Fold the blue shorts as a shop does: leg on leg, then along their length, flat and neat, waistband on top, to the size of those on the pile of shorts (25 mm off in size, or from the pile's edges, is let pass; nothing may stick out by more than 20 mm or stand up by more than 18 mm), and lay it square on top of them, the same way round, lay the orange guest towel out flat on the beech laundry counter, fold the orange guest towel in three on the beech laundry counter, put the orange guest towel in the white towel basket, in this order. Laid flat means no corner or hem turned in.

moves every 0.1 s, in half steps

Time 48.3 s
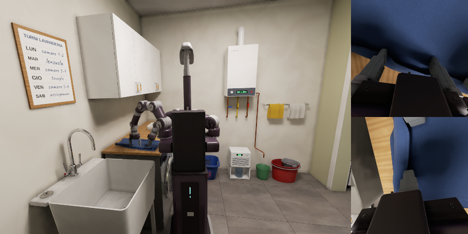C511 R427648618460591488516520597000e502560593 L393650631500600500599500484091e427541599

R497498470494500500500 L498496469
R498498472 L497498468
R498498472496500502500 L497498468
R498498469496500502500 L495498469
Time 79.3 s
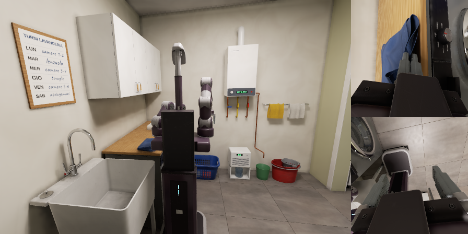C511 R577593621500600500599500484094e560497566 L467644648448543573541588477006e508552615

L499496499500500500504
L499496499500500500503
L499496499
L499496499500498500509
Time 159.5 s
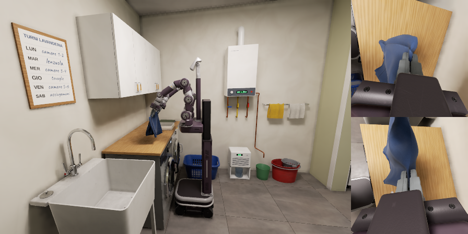C511 R446573683453574452412458520007e532499728 L436575642457590492411459521006e523493637

hold
R501514499499498499500e489498498 L501514499
R501530499498498496500e477498496 L501530499500500497500
R500544497500500494500e470502492 L500544497498498496500
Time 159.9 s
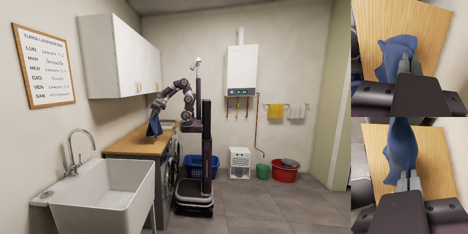C511 R446576682455574451411459520007e530499727 L437578642457590492411460521006e521493637

R500552497500500494500e467508492 L499552499498498496500
R500556497498500496500e464512492 L500554500498500496500
R501556499498500496500e461512489 L501554499498500496500
R501550499500500494500e463510491 L501548499500500497500
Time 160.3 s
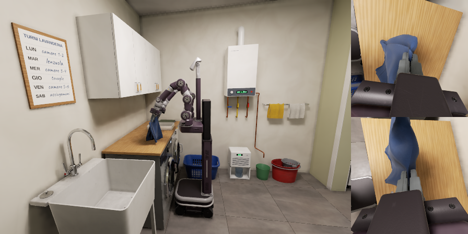C511 R445588682458576451409463520007e522501725 L436590641461591491409463521006e513495639

R501542499500500494500e467510492 L501544499501500496500
R502534504498500496500e473510494 L500536503500500497500
R500528508e482514500 L502528507500500497500e471506506
R501524514499500499500 L501522514500500497500e473504506
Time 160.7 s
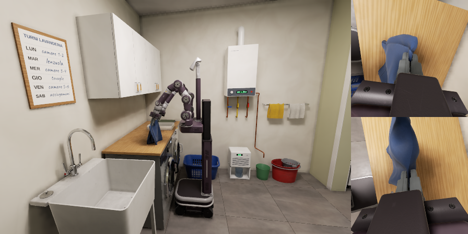C511 R445597682461577450408466521007e516503724 L436598642464593490408466521006e506497640

R501520517500500497500 L500520518500500497500e475504510
R500520521498500496500 L500520521
R498518523 L498518523499500499500
R497518527500500497500 L497518527498500496500
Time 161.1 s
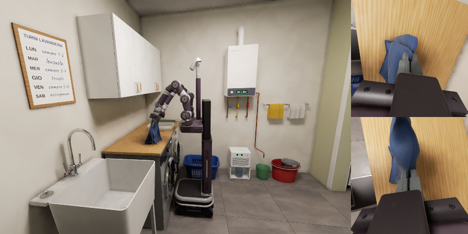C511 R444601686462577449407469521007e513506725 L435603646465593490408468521006e501498642

R496518531500500497500 L496518531
R493518534500500497500 L495518536500500497500
R492516539500500497500 L492516539500500497500
R491516540500500497500 L491516540
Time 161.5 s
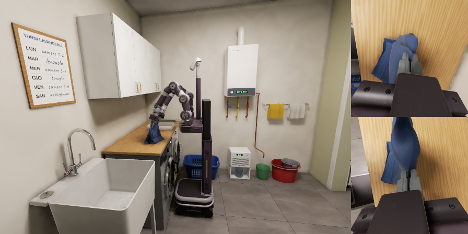C511 R443605693464578449407471521007e509508727 L433607653468594489407471521006e496501646

R491516540500500497500 L491516540500500497500
R489516536500500497500 L491514537501500496500
R488514532500500497500 L489514533
R486514528501500496500 L486516528500500497500
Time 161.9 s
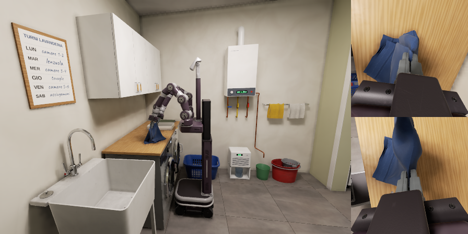C511 R440609701466579448406474521007e504510730 L431611660471595488406473521006e490504650

R486514525501500496500 L484516524500500497500
R483516522498500496500 L484516521501500496500
R483516519498500496500 L484516521501502496500
R487514518498500496500 L486512519498502496500
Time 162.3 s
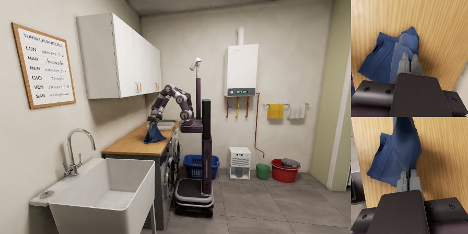C511 R436613705469579448405477521007e498513733 L427614665474596488405477521006e485507654

R490510515500500497500 L488510513498500496500
R495504509500500497500 L496504507
hold
L503498500
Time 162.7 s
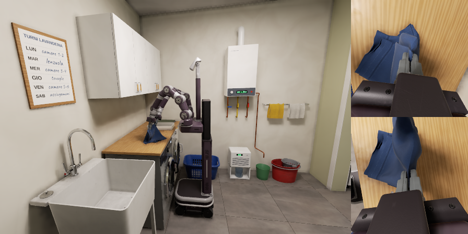C511 R434614708471580447404479521007e496515734 L425616667476596487405479522006e482509655

hold
hold
hold
R492508500 L492508500501500499500
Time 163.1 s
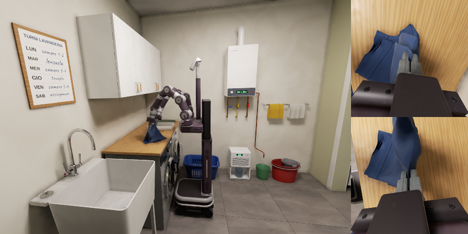C511 R434614708471580447404479521007e496515734 L425616667476596487405479522006e482509655

R483518504500502497500 L482518502500500497500
R473526506 L473526506500500497500
R469530507 L469530507500500497500
R466532508500500500500 L469534507
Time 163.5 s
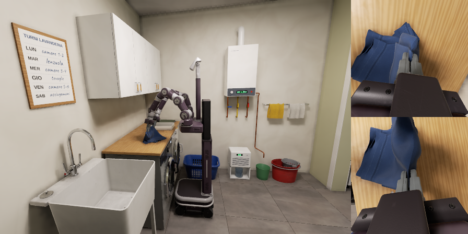C511 R428621709472580448404481522007e490520735 L419622669478597487404481522006e476514657

R466534508500500497500 L468534506500500497500
R468534506 L468534506
R468532506 L466532505501500499500
R468530506500502500500 L468532506
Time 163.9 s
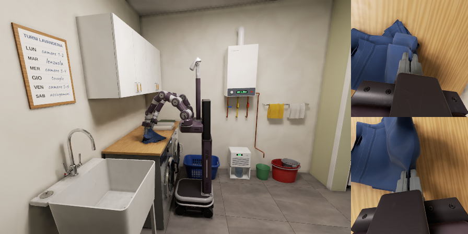C511 R421628710474581447404483522007e482527736 L411630670480597487404483522006e468522659

R469530505 L468530506499500499500
R469532505499500499500 L468530506
R466532505499500499500 L466532505500502500500
R465530506 L466532505501502499500
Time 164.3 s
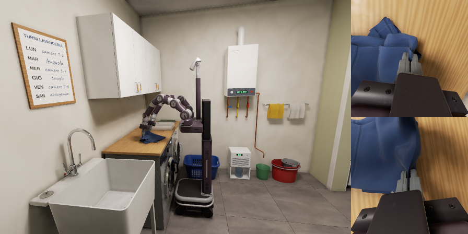C511 R413635712475581447404484522007e476536737 L404637671481597487404485522006e462531661

R466528505501502499500 L468530503
R469526505 L470526503500500500500
R475524504500500500500 L475524504
R478520504499500499500 L478520504500500500500
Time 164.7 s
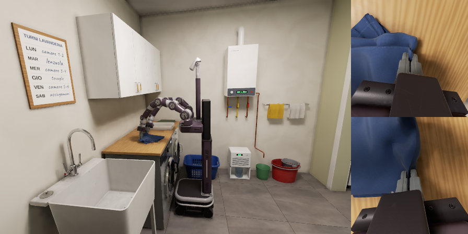C511 R407641713476581447404485522007e470544738 L398643672482598487404486522006e457539662

R483516504 L482516502499500499500
R490508502
L499502501
L503498500501500501500
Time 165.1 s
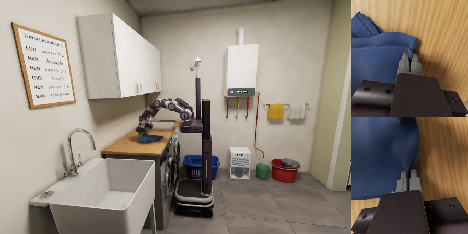C511 R405643713476581447404486522007e469547738 L396645673483598486404486523006e455543662

hold
hold
R495500503501500501500 L495502503
R489502506502500504500 L489502506500500503500
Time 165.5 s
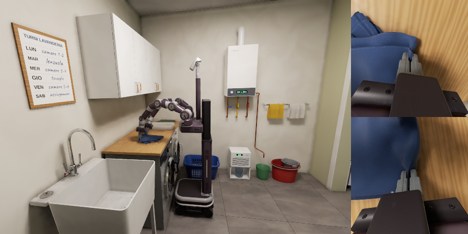C511 R404643713475581447404485522007e469548738 L395645673483598486404486522006e455544662

R484502509500500506500 L485504511500500506500
R481504512500500506500 L481504512502500507500
R478504515500500506500 L480506514500500506500
R477504517500500506500 L477506514500500506500
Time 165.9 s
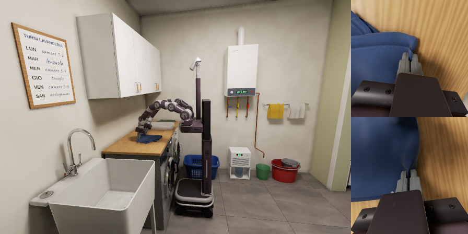C511 R400644716473580447404482522007e467551739 L390646676479597487404482522006e454547663

R478506515503500505500 L477506514500500506500
R477506514503500505500 L475506516503500505500
R478504513502500507500 L480506514503500505500
R481506512 L481506512500500506500
